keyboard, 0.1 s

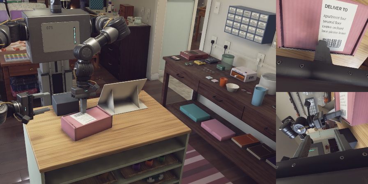R -358 591 1087, 70 9 70, -2 99 -10, 60. L -220 691 1207, 1 98 -19, -76 -11 -64, 0. Base. Camera 771, 3 43 90, 100 -7 0

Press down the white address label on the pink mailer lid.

L> r3
